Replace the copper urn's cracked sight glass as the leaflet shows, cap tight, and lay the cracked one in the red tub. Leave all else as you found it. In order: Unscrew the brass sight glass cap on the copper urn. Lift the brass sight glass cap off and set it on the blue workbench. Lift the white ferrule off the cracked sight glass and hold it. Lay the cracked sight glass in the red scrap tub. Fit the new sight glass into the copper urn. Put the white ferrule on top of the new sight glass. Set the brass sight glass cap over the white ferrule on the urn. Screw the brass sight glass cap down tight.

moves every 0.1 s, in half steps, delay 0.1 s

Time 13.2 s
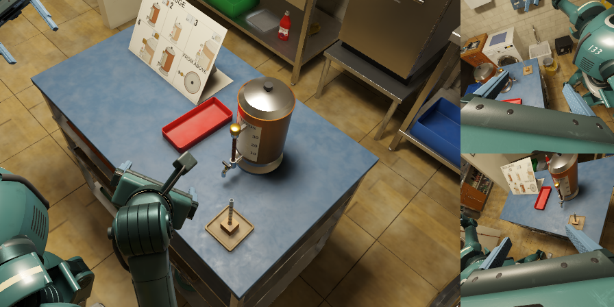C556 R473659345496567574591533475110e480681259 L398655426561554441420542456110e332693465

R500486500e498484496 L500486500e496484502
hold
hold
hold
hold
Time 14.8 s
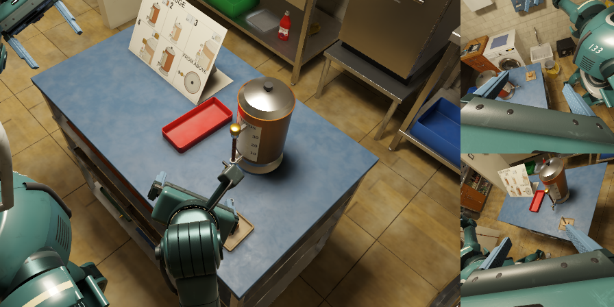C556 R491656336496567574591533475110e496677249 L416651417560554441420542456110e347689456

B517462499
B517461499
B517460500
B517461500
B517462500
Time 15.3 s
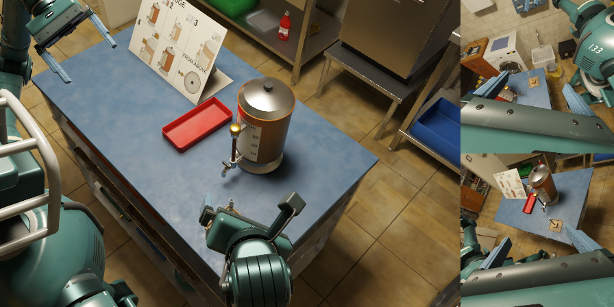C556 R510656326496567574591533475110e515677239 L435651407560554441420542457110e367689446

B515465500
B514467500
B513470500
B512472500
B510477500
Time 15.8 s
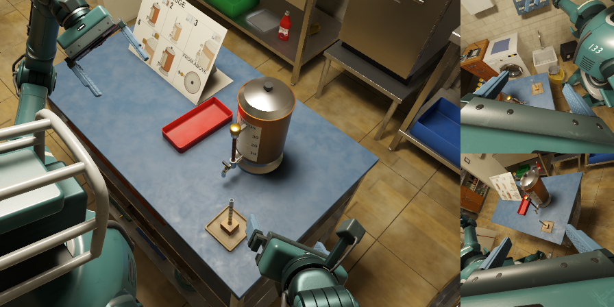C556 R527656316496567574591533475110e533677230 L452651398560554441420542457110e384689437

B509481500
B507485500
B504490500
B502495500
hold
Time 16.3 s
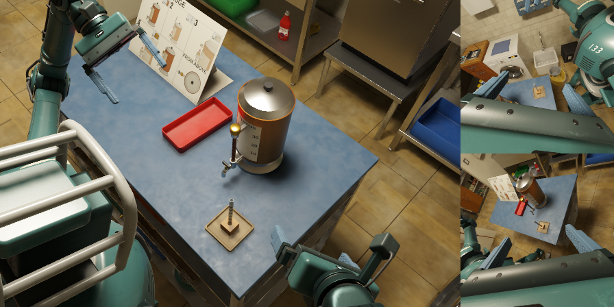C556 R536656312496567574591533475110e542677225 L461651393560554441420542457110e393689432

hold
hold
hold
hold
E510507
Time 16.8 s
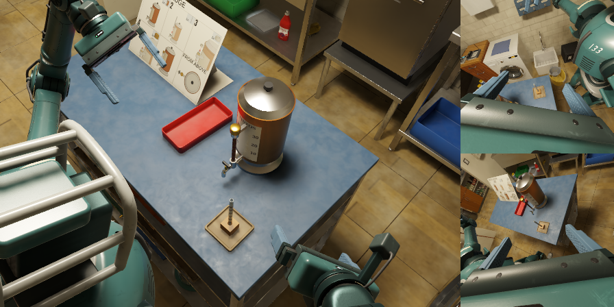C556 R535656312496567574591533475110e542677225 L460651394560554441420542457110e394689432

E535523
E564543
E583556
E579554
E555537
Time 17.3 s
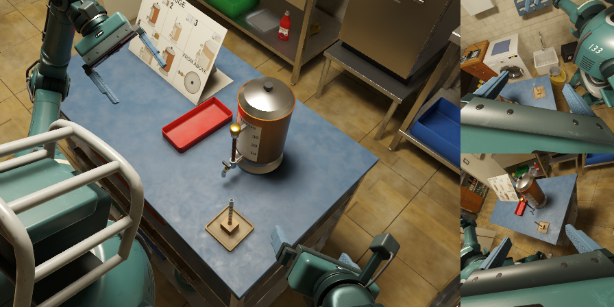C556 R535656312496567574591533475110e542677225 L460651394560554441420542457110e394689432

hold
hold
hold
hold
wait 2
R499516516496500497494 L503504501505506497500
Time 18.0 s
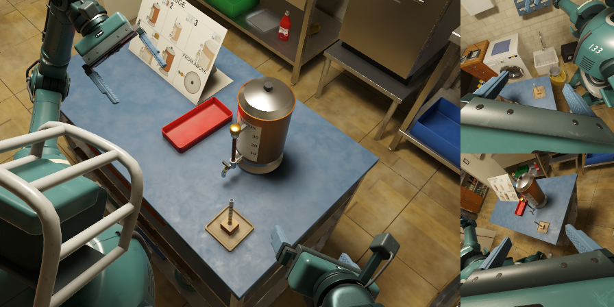C556 R535656312496567574591533475110e542677225 L460651394560554441420542457110e394689432

R500534534493498495483 L506508503511514492497
R499556555486496491500 L513514507518524486500
R500568565483496489483 L516518510523532483500
R501578574480496488500 L516520510526536482500
R500580577480496488484 L516522510528536481496
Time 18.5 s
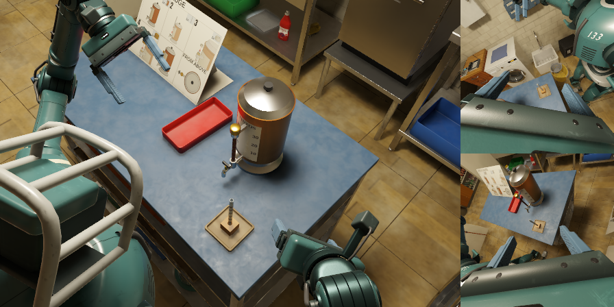C556 R535666322498573568593526475085e546677232 L462654395556556438419553475107e399690432

R498580578480494488500 L516522510528536481500e521502501
R499578575482494487484 L519522510528534481500e516496501
R499578575483494489500 L516522510527534479500e507490501
R499578575481496490485 L516522510527536479496e503488501
R501574574481496490500 L517520511528536481500e498480501
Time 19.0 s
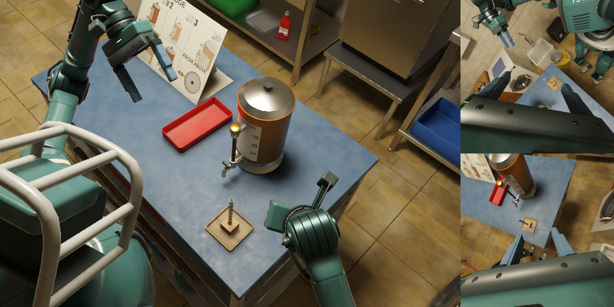C556 R535687342504584554597511476056e553679251 L467660397546562437428568515103e405691433

R500570568483494489493 L515520512528536481500e503486501
R500556552486496491500 L515522512528536481500e505488502
R501536536491498496500e502502530 L517522511527536479496e503484501
R500516518496498497500e499498519 L519520510527536479500e498480501
L517520511528536481500e497480499
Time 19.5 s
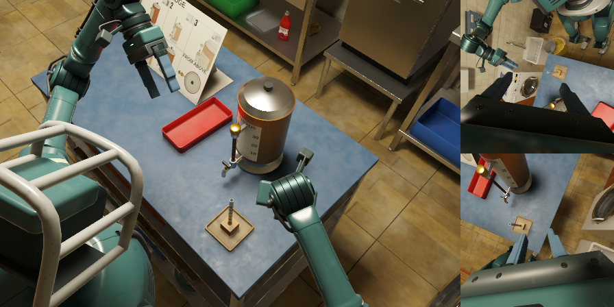C556 R534703358508590542598501479040e554679268 L471665400538570440453571553095e406687433

R500500500 L517520511528534481500e502484499
L518522513528536481496e502484499
L520522512527536479500e502484499
L520520512527536479500e502484499
L518522513528536481500e499484498
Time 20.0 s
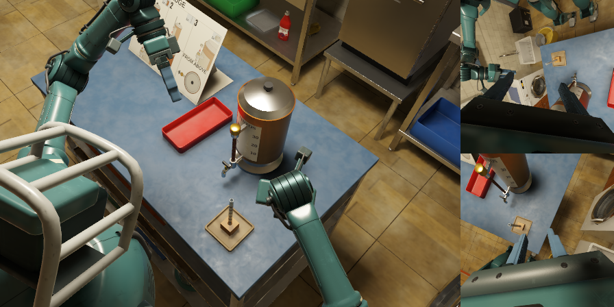C556 R534704358509591542598500480040e554679269 L476671403533578447487559579091e406682433

L518520513528536481496e506488499
L519520515528536481500e509500500
L521522514526534480500e509500500
L520522512526536480500e504500500
L520520512526538482495e509502500
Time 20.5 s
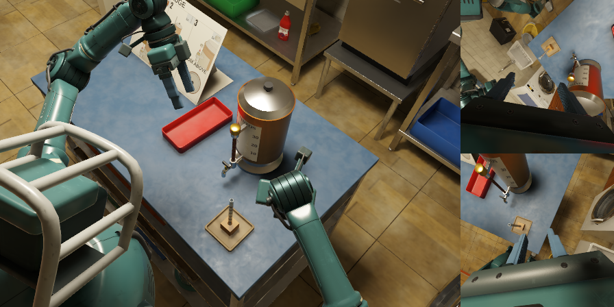C556 R534704358509591542598500480040e554679269 L481676407532584457523537590087e408680432

L520520512525540483500e506494499
L520522512521540484500e506494499
L518520513519542485500
L517520511519544488496
L519520510516546492500e517496498
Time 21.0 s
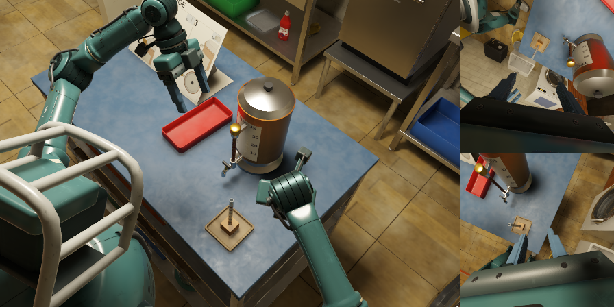C556 R534704358509591542598500480040e554679269 L486682410531588463559513580082e410680432

L518520509514546493500e519486497
L516518510512546494500e516482496
L516520510512548494496e520488496
L517520511513548495500e520482494
L516522510513548495500e521480493
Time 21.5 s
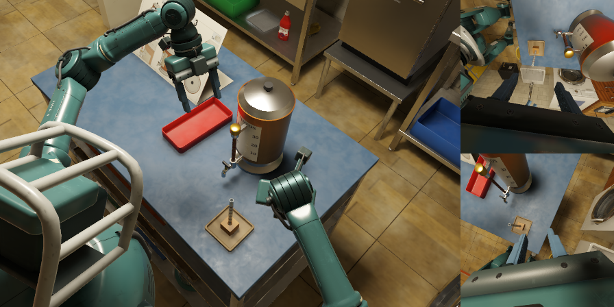C556 R534704358509591542598500480040e554679269 L491687413521591463587500550074e415677431

L515518510512546494500e517480493
L515518512512548494496e521486493
L515520512513548495500e523482492
L517520511513548495500e525484491
L518520513513546495500e525486491
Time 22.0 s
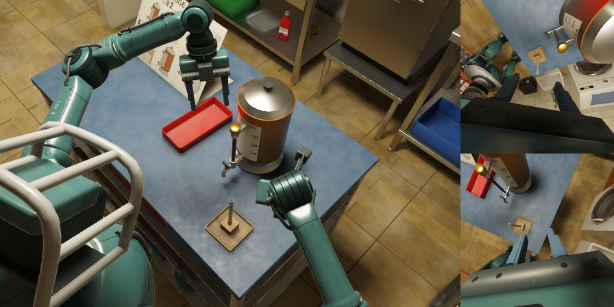C556 R534704358509591542598500480040e554679269 L495692415510594467599492508070e421672430

L518520513511546494496e522486491
L518520513511548494500e522488491
L518520513513548495500e527494491
L518520513513548495500e524488490
L518520513513546495496e519486490
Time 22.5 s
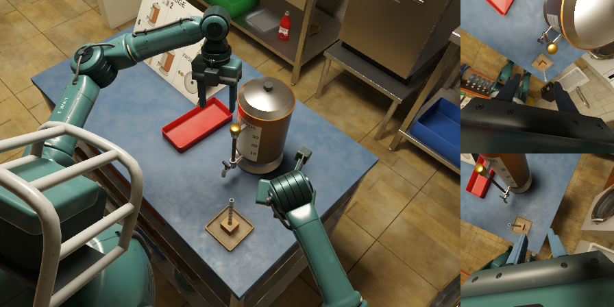C556 R534704358509591542598500480040e554679269 L500697419502597475593489465066e428669427

L518518513512548494500e519494492
L518520513512548494500e520502494
L518520513512548494500
L519520515513548495496
L520520512513546495500
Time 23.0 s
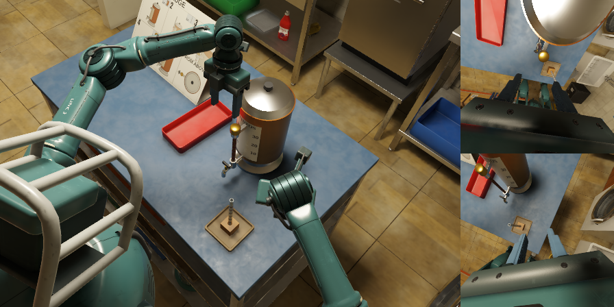C556 R534704358509591542598500480040e554679269 L504703422498599486569491428062e433668425

L520520512512546496500
L518518513512546496500
L518516513511542494497
L514512509509532495500
L510508506505522497500
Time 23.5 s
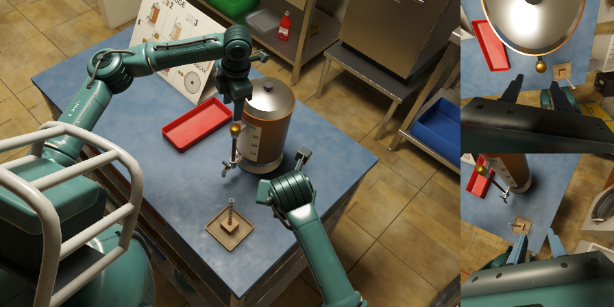C556 R534704358509591542598500480040e554679269 L509708426499600497534498406055e437670424

hold
L501502502
hold
hold
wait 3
L503504492500500500494e499494498
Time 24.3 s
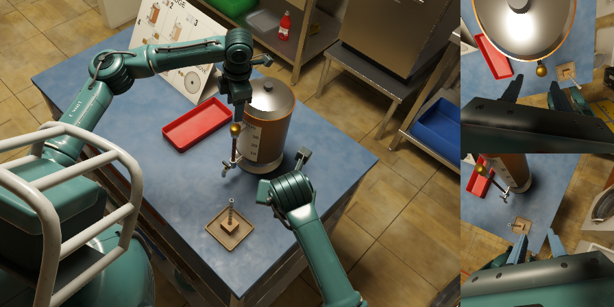C556 R534704358509591542598500480040e554679269 L511709426500600500525500403055e437671424

L506508486500500500490
L506506486
L505512488500500500493
L503546494500496500500
L501576497500494500500
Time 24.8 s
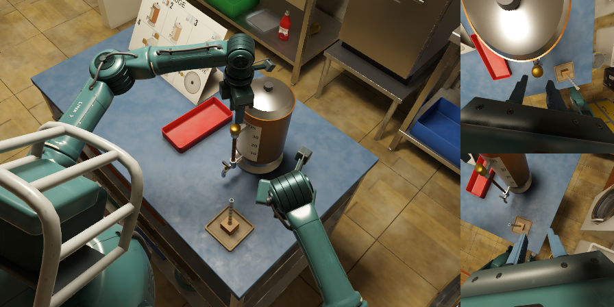C556 R534704358509591542598500480040e554680269 L512711423500600500525500403038e438671424

L500562500
L500524500
L500502500
hold
hold
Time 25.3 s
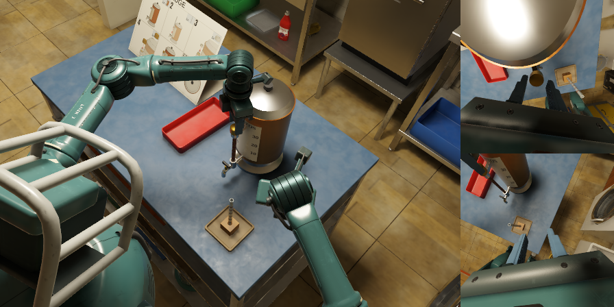C556 R534704358509591542598500480040e554680269 L512721423500600500527500404038e437676425

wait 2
L500510500
L498522501500500500497
L499528503
L501524502
L500514500
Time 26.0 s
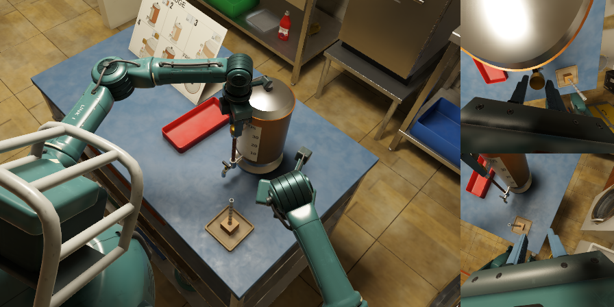C556 R534704358509591542598500480040e554680269 L511725424500600500527500404035e437678426

hold
hold
L500500500500500500487
hold
hold
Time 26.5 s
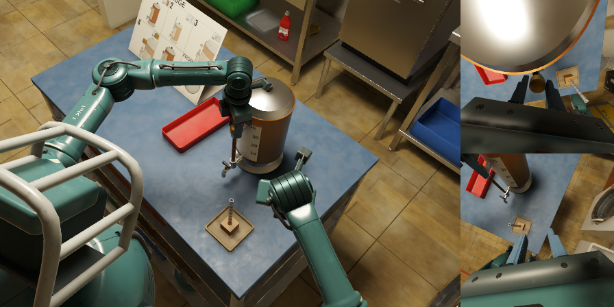C556 R534704358509591542598500480040e554680269 L511727424500600500527500404030e436679426

hold
L500500500500492500500
L500500500502454499500e500494500
L500500500502414499490
L500500500502394499500e502490499
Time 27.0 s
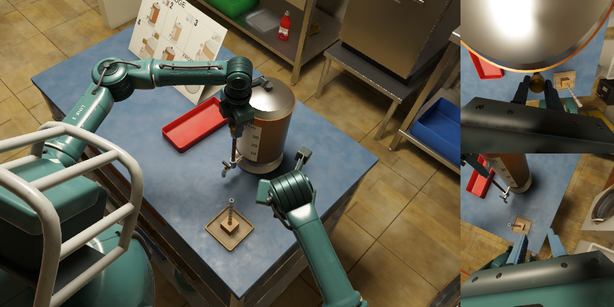C556 R534704358509591542598500480040e554679269 L511727424500600500547500412029e436678426

L500500500500388500500
L500500500500388500500
L500500500500388500500e502494499
L500500500500388500500
L500500500500388500500
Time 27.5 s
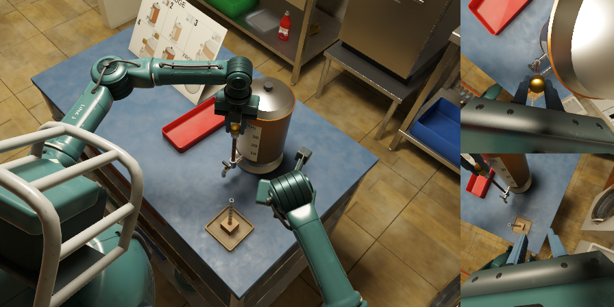C556 R534704358509591542598500480040e554680269 L512727423500600500600500491029e436677426

L500500500500388500500e502494499
L500500500500388500500
L500500500500388500500
L500500500500388500500e502494499
L500500500500388500500
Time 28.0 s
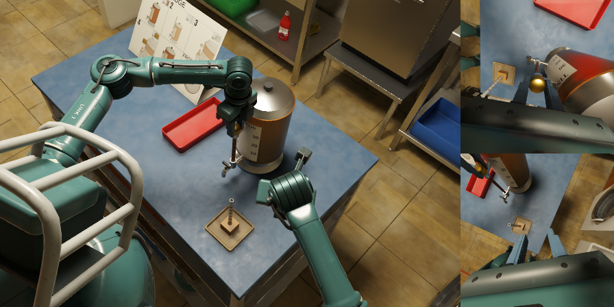C556 R534704358509591542598500480040e554680269 L512726423500600499561500579029e436676425

L500500500500386500500
L500500500500388500500e499490498
L500500500500388500500
L500500500500388500500
L500500500500388500500
